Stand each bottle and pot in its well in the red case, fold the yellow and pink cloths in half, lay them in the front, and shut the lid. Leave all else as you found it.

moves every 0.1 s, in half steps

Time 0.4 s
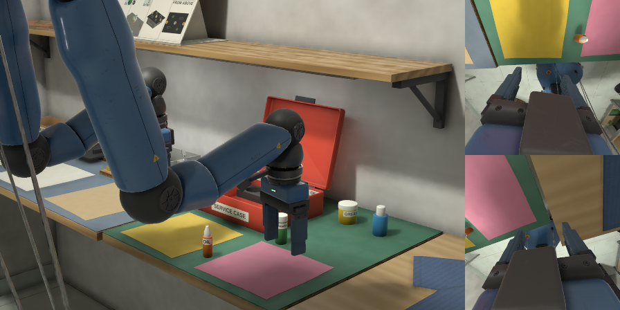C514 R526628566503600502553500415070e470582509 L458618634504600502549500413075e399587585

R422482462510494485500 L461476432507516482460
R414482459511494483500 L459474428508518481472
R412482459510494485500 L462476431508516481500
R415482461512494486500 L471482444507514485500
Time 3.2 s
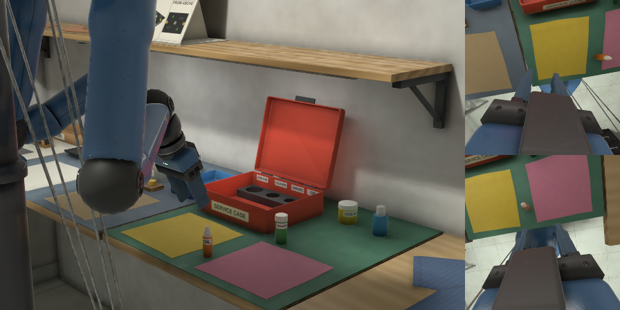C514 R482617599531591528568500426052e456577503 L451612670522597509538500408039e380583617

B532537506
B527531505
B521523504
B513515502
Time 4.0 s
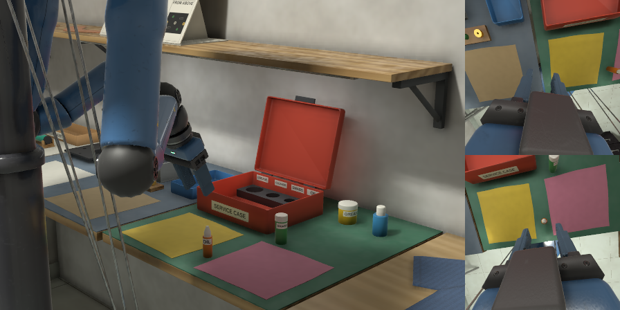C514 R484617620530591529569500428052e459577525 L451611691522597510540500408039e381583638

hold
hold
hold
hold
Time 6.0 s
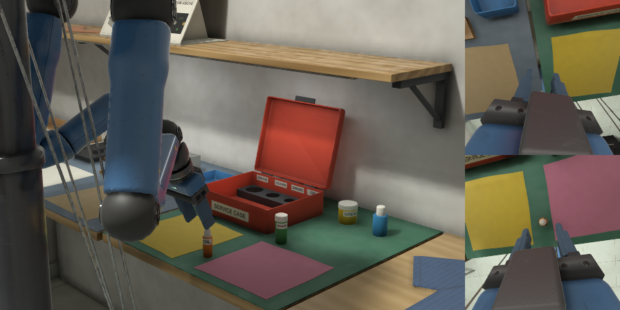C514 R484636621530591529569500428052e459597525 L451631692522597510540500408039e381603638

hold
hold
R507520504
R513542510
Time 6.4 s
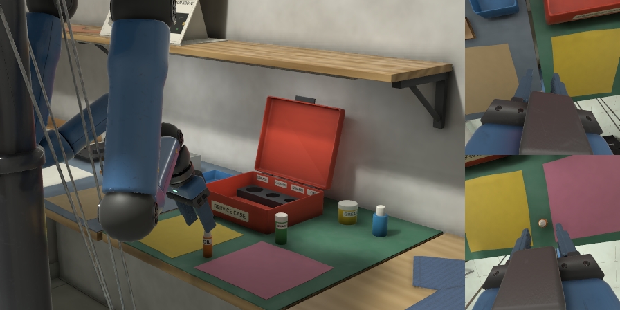C514 R485640621530591529569500428052e459597525 L451631692522597510540500408039e381603638

R516550513
R516548513500500500486
R516540513
R513530513
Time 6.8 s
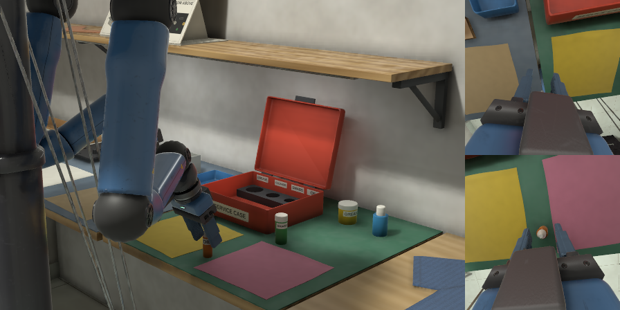C514 R489649624530591529569500427042e456598528 L451631692522597510540500408039e381603638

R507518507
hold
hold
R499498499500500500479
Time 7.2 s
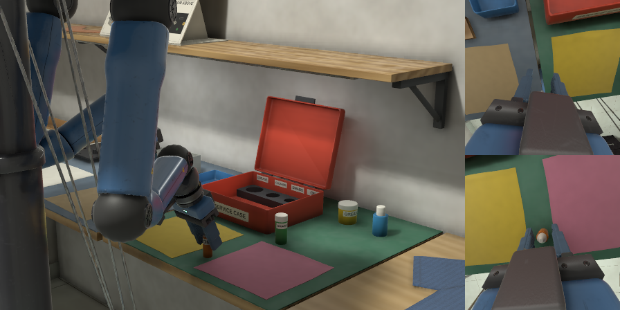C514 R489651625530591529569500428032e456598529 L451631692522597510540500408039e381603638

hold
R500500500
hold
hold
R500500500500500500495
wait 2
R504472504
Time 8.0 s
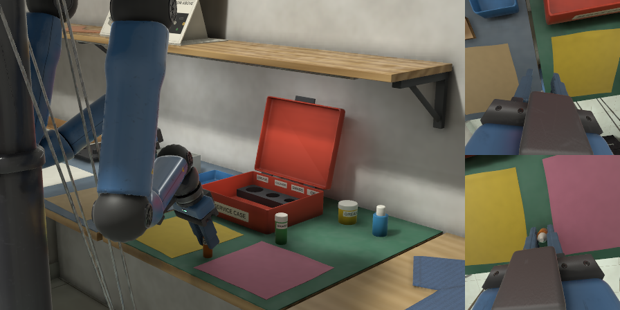C514 R489651625530591529569500428021e456598529 L451631692522597510540500408039e381603638

R512444514
R532440536
R552448559
R566460573
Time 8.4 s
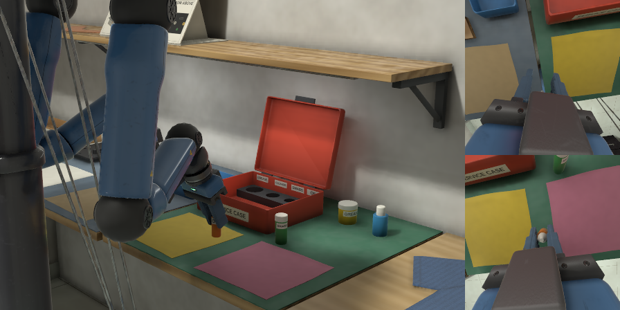C514 R496639632530591529569500428021e455602540 L451631691522597510540500408039e381603638

R570470577
R570474580
R570474580
R570478577
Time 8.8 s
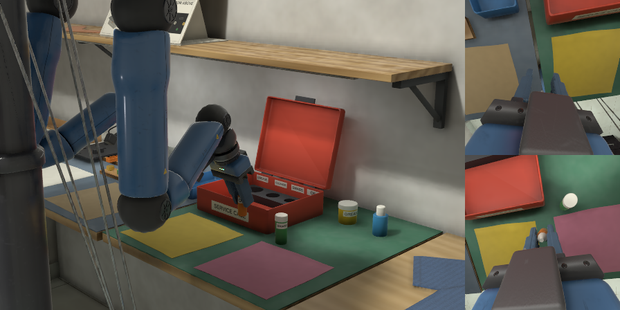C514 R511633649530591529569500428021e462606564 L451631692522597510540500408039e381603638

R570484577
R570488580
R572494581
R572500581
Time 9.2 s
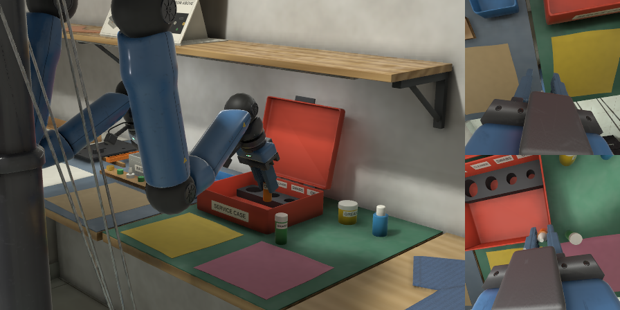C514 R527631667530591529569500428021e473604584 L451631692522597510540500408039e381603638

R572504578
R570506580
R570508580
R566510575
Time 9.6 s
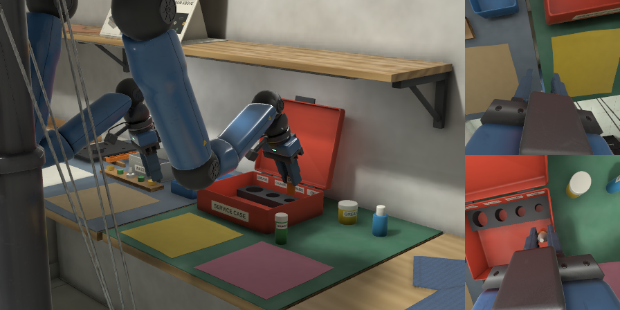C514 R543632684530591529569500428021e485597601 L451631692522597510540500408039e381603638

R559516566
R539528543
R517534520
R503524506
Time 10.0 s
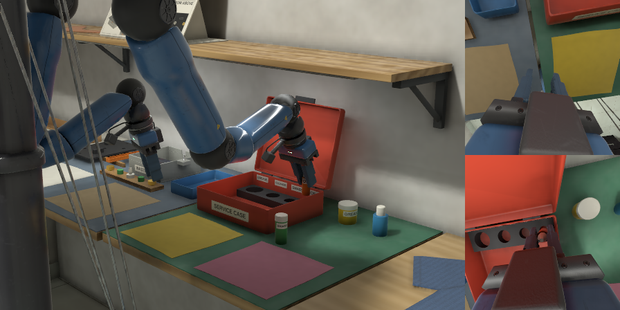C514 R552637694530591529569500428021e491590610 L451631692522597510540500408039e381603638

hold
hold
hold
R499516501
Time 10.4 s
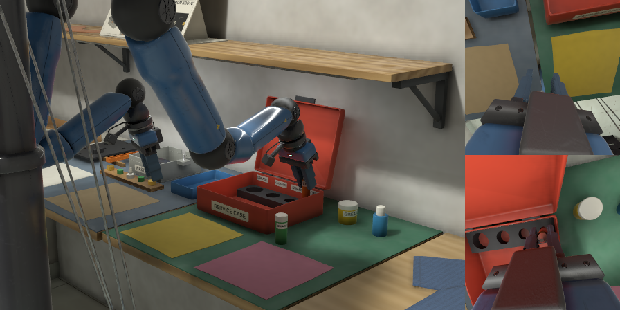C514 R552638695530591529569500428021e491590610 L451631692522597510540500408039e381603638

R500530503
R499532501
R500530500
R499532499
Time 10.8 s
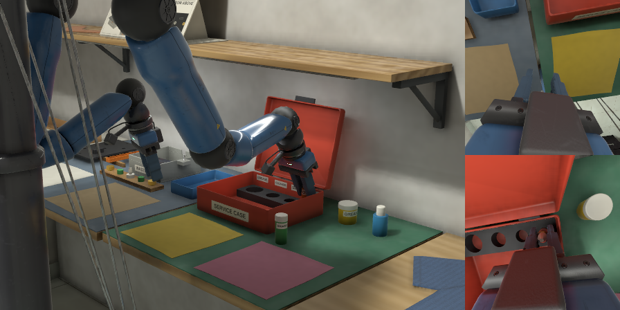C514 R552645695530591529569500428021e491590610 L451631692522597510540500408039e381603638

R499530499
R500518500
hold
hold
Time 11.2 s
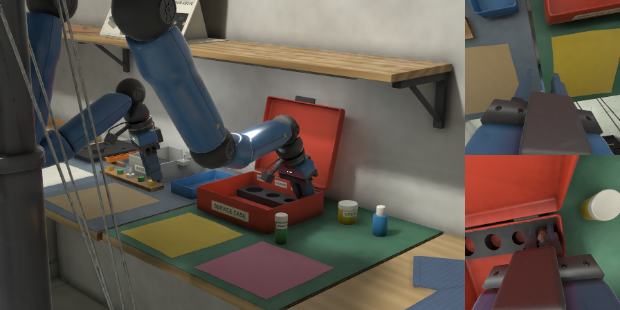C514 R552649695530591529569500428021e491590611 L451631692522597510540500408039e381603638

hold
R499500499500500500510
R499500499500500500508
R500500500
hold
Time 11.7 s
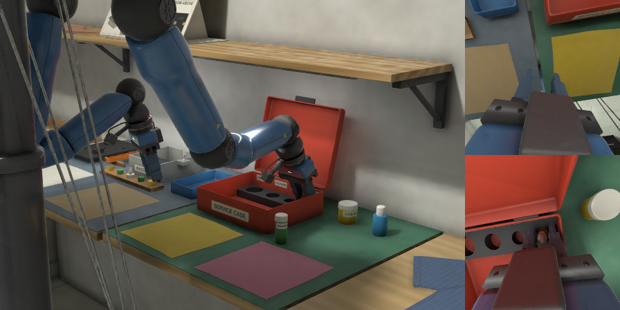C514 R552650695530591529569500428029e491590611 L451631692522597510540500408039e381603638

hold
hold
R497484497
R493456493
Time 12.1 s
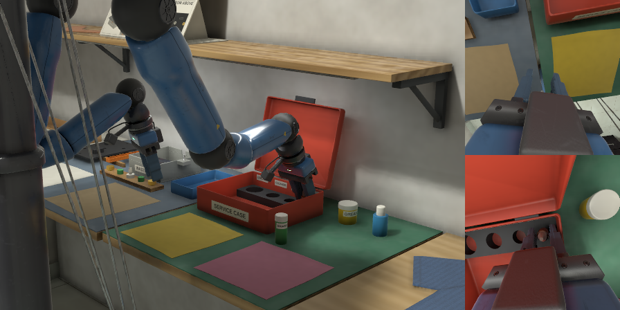C514 R552647695530591529569500428029e491590610 L451631692522597510540500408039e381603638

R483438478500500500532
R468436455
R459448433
R455470414
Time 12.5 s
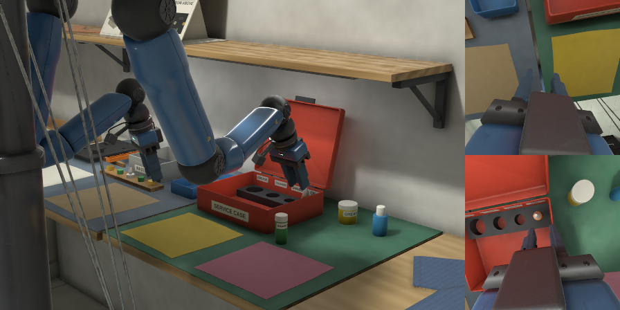C514 R545635683531591529569500428029e486596602 L451631692522597510540500408039e381603638

R455488403
R458498400
R460502400
R460504400
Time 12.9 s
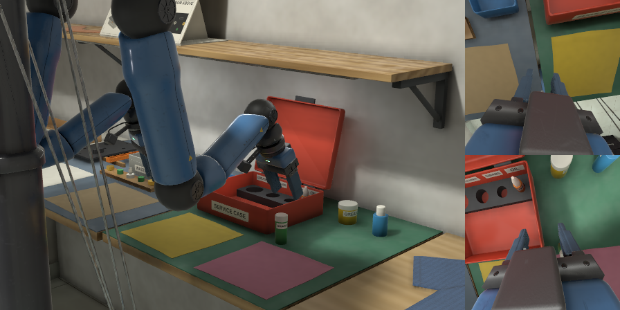C514 R535634662531591529569500428061e475604584 L451631692522597510540500408039e381603638

R462506402
R465506404
R471504418
R477502441
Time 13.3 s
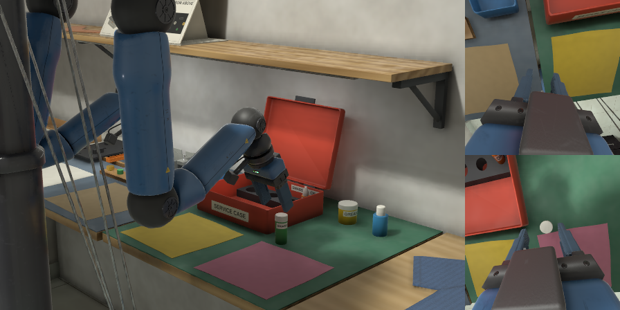C514 R529634644530591529569500428061e464606568 L451631691522597510540500408039e381603638

R487502465
hold
hold
hold
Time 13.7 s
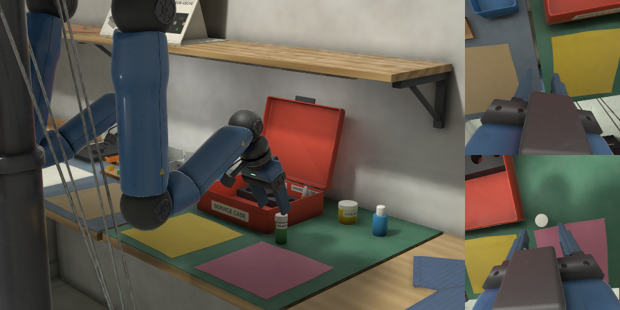C514 R527635640530591529569500428061e461606564 L451631692522597510540500408039e381603638

R500500500
R503510503
R510530510
R516544515500502500500
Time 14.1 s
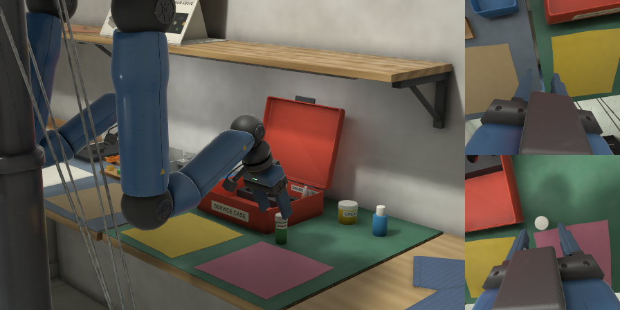C514 R528638641530591529569500428061e462606564 L451631691522597510540500408039e381603638

R520546517
R519542515500500500486
R514536514
R510524510
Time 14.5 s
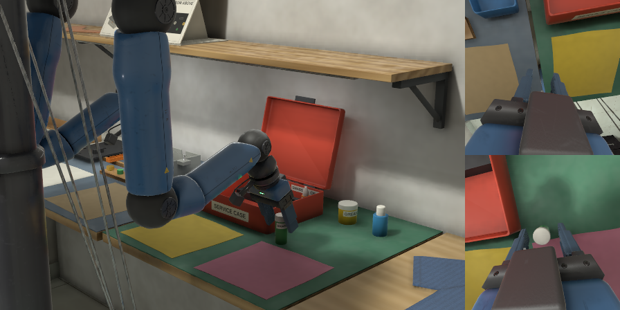C514 R532647644530591529568500427061e464606567 L451631692522597510540500408039e381603638

hold
R500500500
R499500499500500500479
R500500500
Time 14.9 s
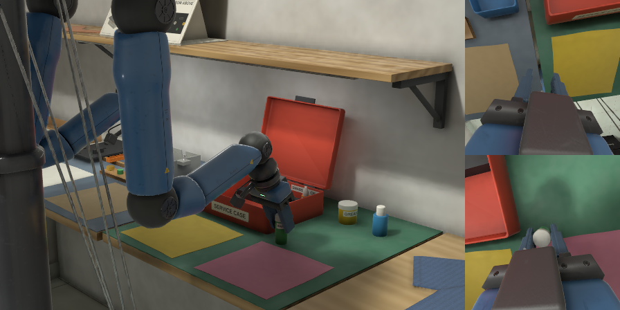C514 R533649645531591529568500427032e464606567 L451631692522597510540500408039e381603638

hold
hold
hold
R500500500501500499494
hold
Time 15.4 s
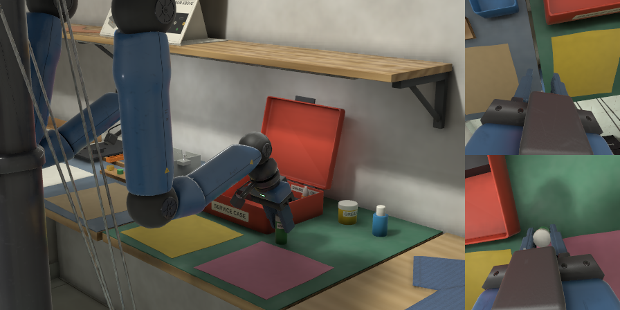C514 R533649645531590529568500427032e464606567 L451631692522597510540500408039e381603638

R499500499500500500500
hold
R500494500
R501472504
R503446511
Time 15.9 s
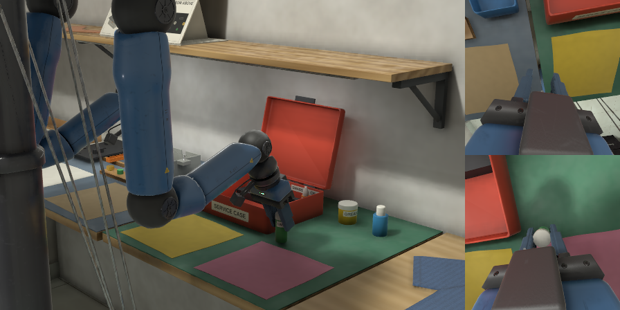C514 R533648645531591529568500427032e464606567 L451631692522597510540500408039e381603638

R507430530
R515426551
R519434572
R522448583
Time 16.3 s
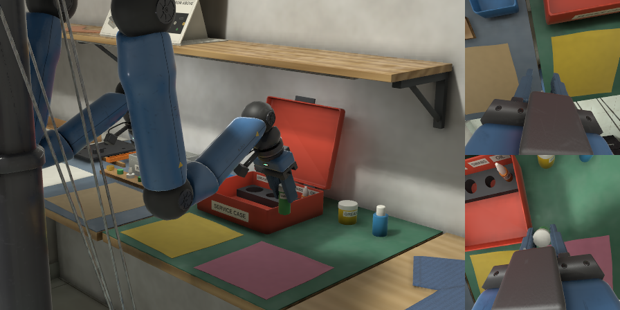C514 R535631655531591529568500427032e472605578 L451631691522597510540500408039e381603638

R520462592
R518478596
R514494600
R511504600
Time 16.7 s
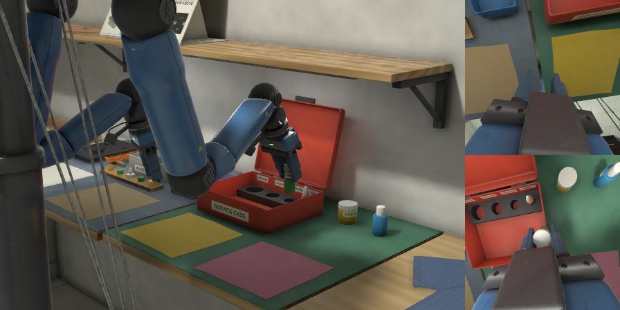C514 R539626674531591529568500427032e482600596 L451631692522597510540500408039e381603638

R511512600
R510518599
R508524592
R508528581
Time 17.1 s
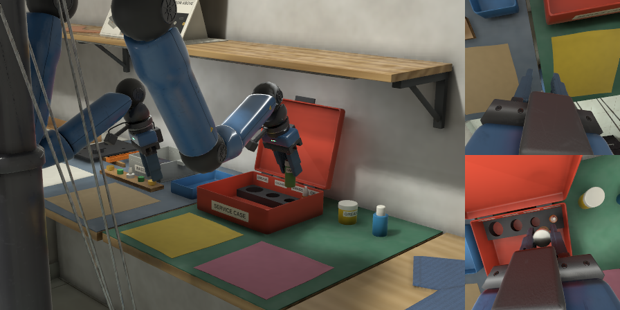C514 R542630698531591528568500427032e487591611 L451631692522597510540500408039e381603638

R505532549
R502534521
R501524504
hold
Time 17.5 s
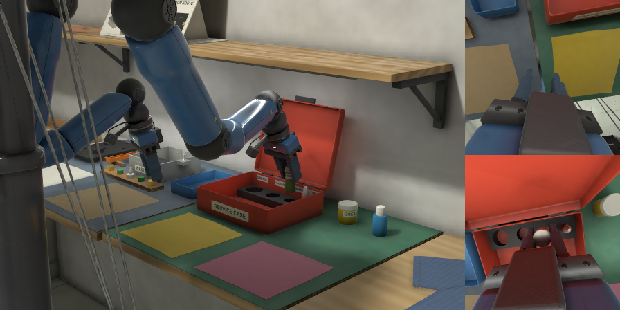C514 R543636705531591529568500427032e489587617 L451631692522597510540500408039e381603638

hold
hold
R497516500
R497532500
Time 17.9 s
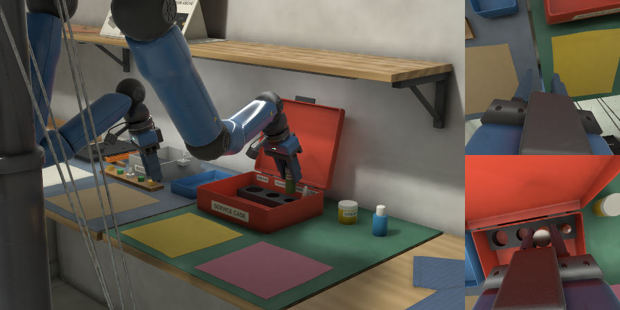C514 R543636705531591529568500427032e488587617 L451631692522597510540500408039e381603638

R497536500
R499532499
R499532499
R499532499
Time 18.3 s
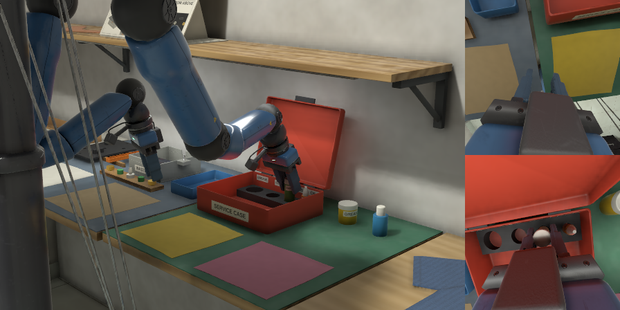C514 R542645705531591529568500427032e488587616 L451631692522597510540500408039e381603638

R500518500
hold
R500500500
hold
R500500500500500500510
R500500500500500500506
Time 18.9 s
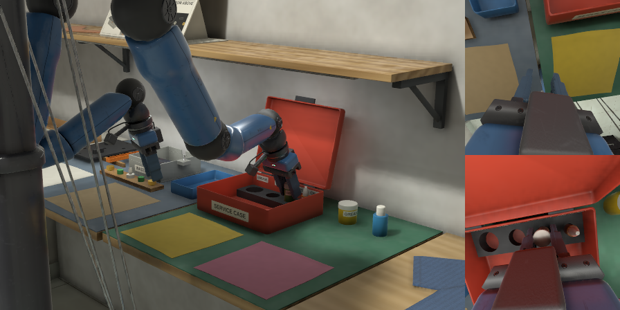C514 R542648705531591529568500427032e488587617 L451631692522597510540500408039e381603638

hold
hold
hold
hold
R499494499
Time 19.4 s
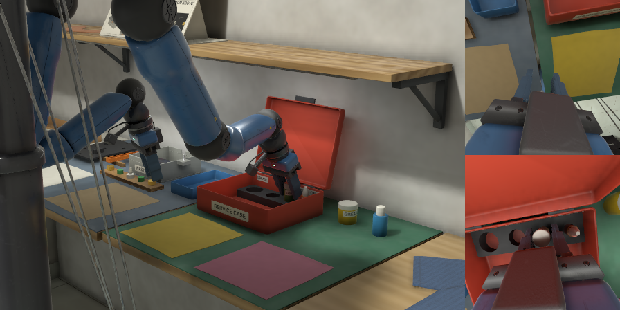C514 R542648705531591529568500427038e488587617 L451631692522597510540500408039e381603638

R494470494
R488444486500500500540
R490432465501500499540
R498436442503500497540
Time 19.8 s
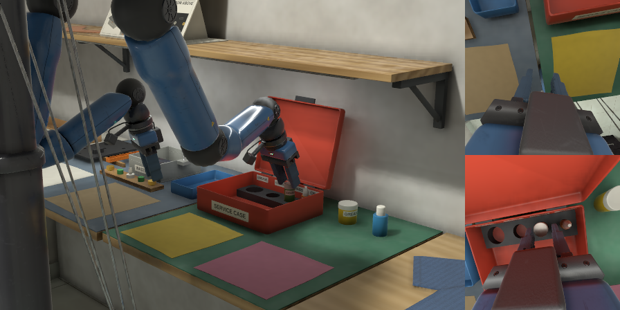C514 R540638701531590530569500427038e486590612 L451631692522597510540500408039e381603638

R530460432503500497540
R567482431503500497532
R588498438504500496500
R595504445503500494500
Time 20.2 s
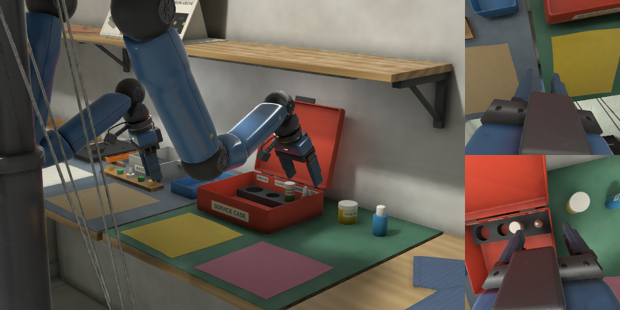C514 R552632687534588532569501427080e488595603 L451631691522597510540500408039e381603638

R593506451501500496500
R586502455503500497500
R566502467503500497500
R546500475
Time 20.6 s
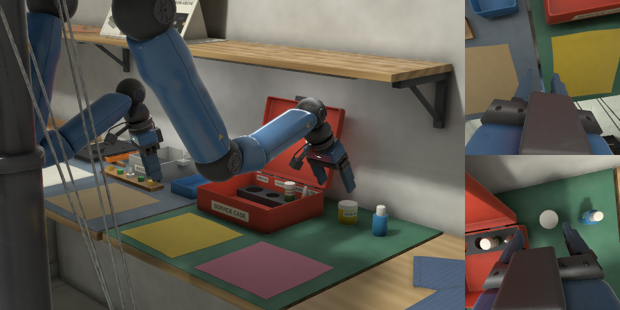C514 R569633678535587534569500427080e495594600 L451631692522597510540500408039e381603638

R524500487
hold
hold
hold
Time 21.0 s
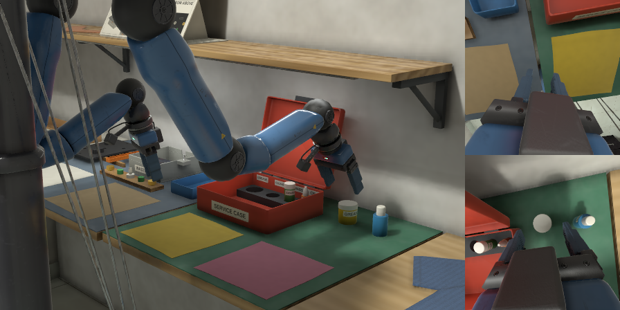C514 R574633676536587534569500428080e497593600 L451631692522597510540500408039e381603638

hold
R506520506501500499500
R510540513
R514548517
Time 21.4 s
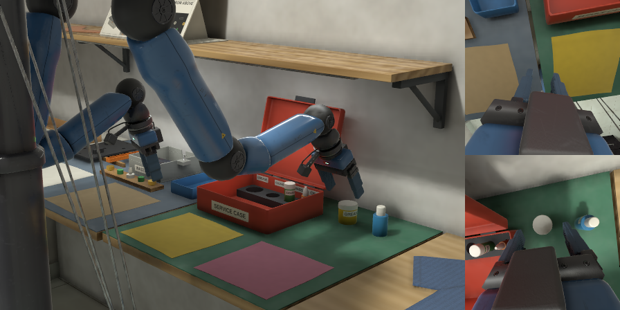C514 R574636677536587534569500428080e497593600 L451631692522597510540500408039e381603638

R517544517501500499486
R514538514
R511528511
R506516506
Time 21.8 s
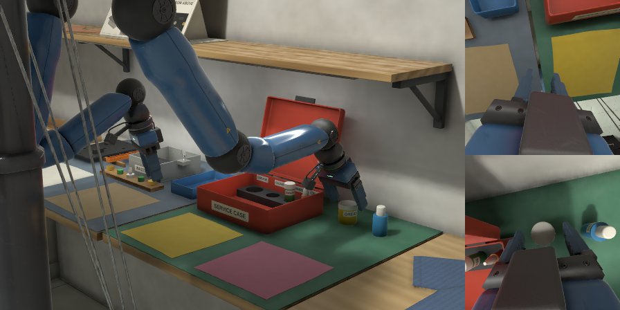C514 R578646680537586535569500428074e500590603 L451631692522597510540500408039e381603638

hold
hold
R500498500500500500477
hold
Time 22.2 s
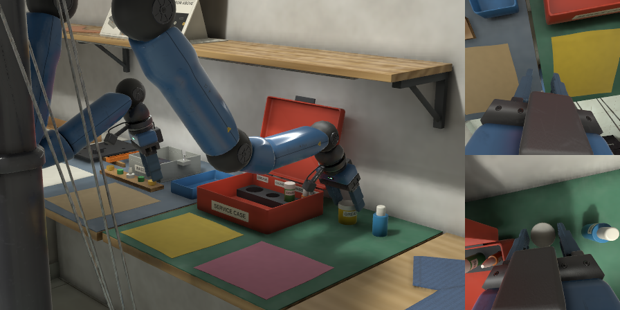C514 R578647680537586535569500428053e500590604 L451631692522597510540500408039e381603638

hold
hold
hold
R500498500500500500494
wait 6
R496470501
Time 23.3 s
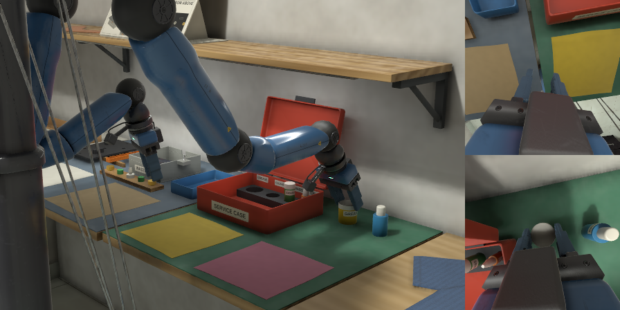C514 R578646681537586535569500427049e500590604 L451631692522597510540500408039e381603638

R487442502
R463430503
R438432507
R421436510
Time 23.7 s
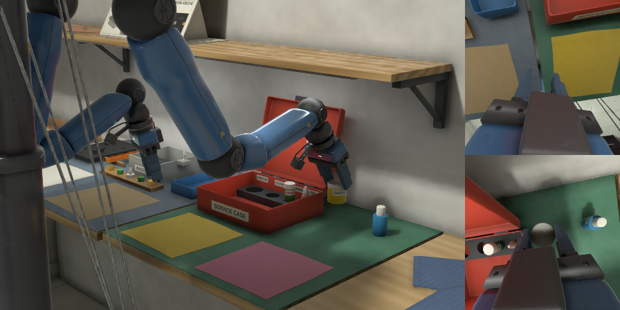C514 R568631682537586535569500428049e496592602 L451631692522597510540500408039e381603638

R411444511
R410450515
R410456521
R411468537
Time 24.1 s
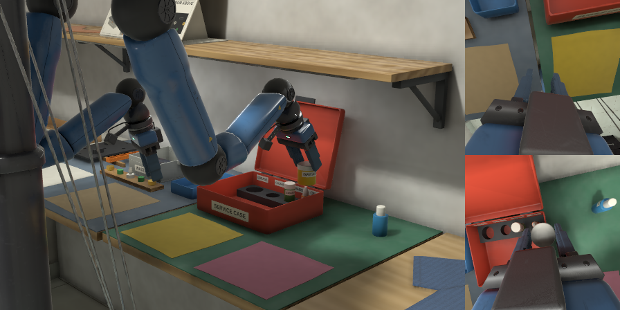C514 R549621686537586535569500427049e487596601 L451631692522597510540500408039e381603638

R416480555
R427494572
R438508582
R446520587
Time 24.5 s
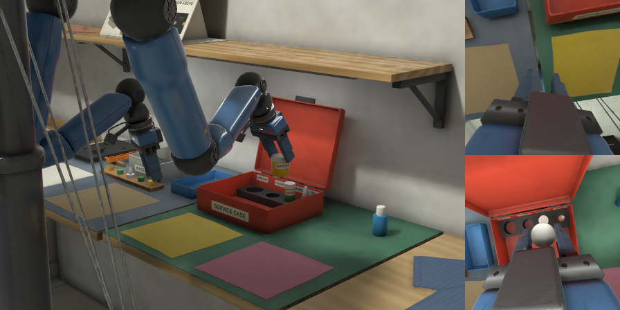C514 R534621702537586534569500427049e482593609 L451631692522597510540500408039e381603638

R452524590
R453524591
R455524590
R456526583
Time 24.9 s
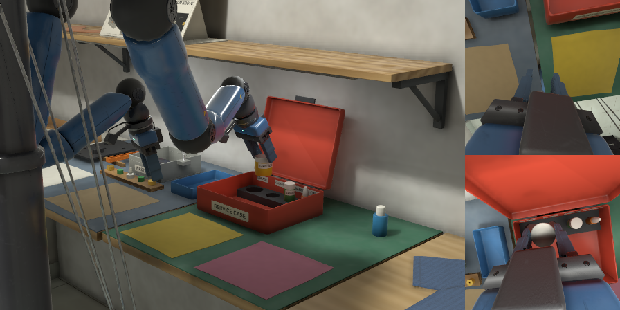C514 R525626719537586534569500427049e480585623 L451631692522597510540500408039e381603638

R463530573
R477534547
R489534520
R497522503
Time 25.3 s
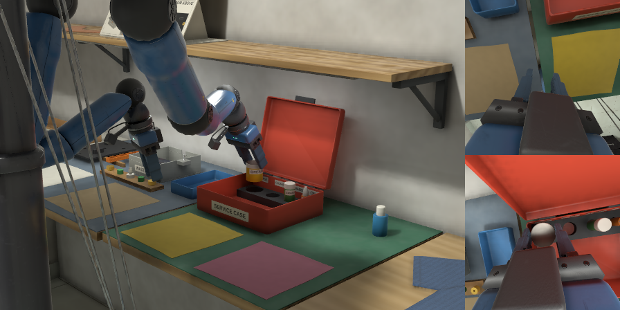C514 R519633730537586534569500427049e479576632 L451631692522597510540500408039e381603638

R501506499
R501500499
hold
R500502500
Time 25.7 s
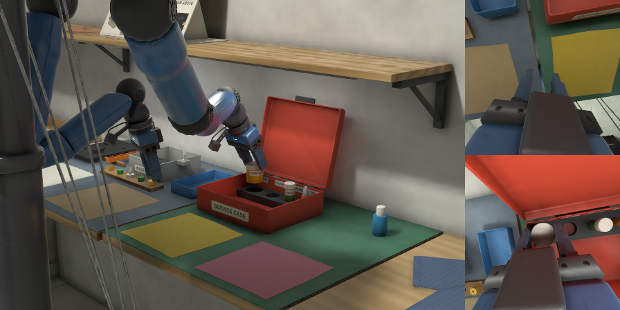C514 R519634730537586535569500428049e479576632 L451631692522597510540500408039e381603638

R500516500
R499530499
R499532499
R499530499
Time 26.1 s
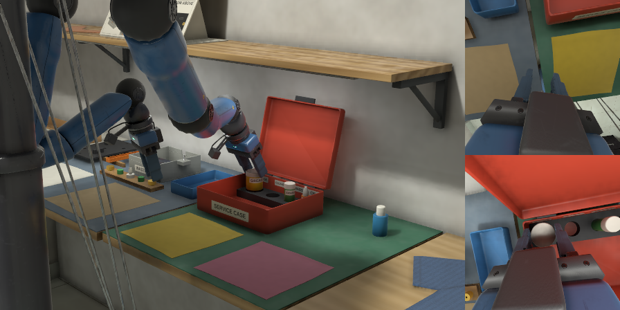C514 R519640730537586535569500427049e479576633 L451631692522597510540500408039e381603638

R499532499
R499532499
R500520500
hold
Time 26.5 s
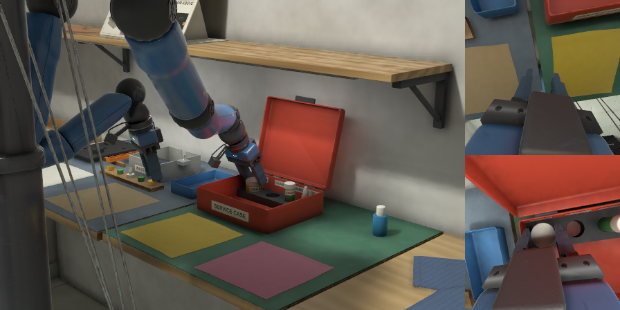C514 R519646730537586535569500428049e479574634 L451631692522597510540500408039e381603638

hold
hold
R500500500500500500510
R500500500500500500508
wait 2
